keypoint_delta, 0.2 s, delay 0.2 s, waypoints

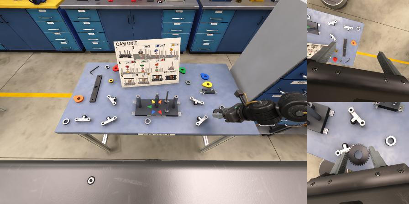R 354 566 296, -26 86 44, 86 0 51, 57. L -517 138 260, 0 100 0, -100 0 0, 110. Base. Head 0 57. Camera 1526, 0 84 54, 100 0 0

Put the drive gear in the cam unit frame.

R390464521526500528519500494 L499499499 B500500500
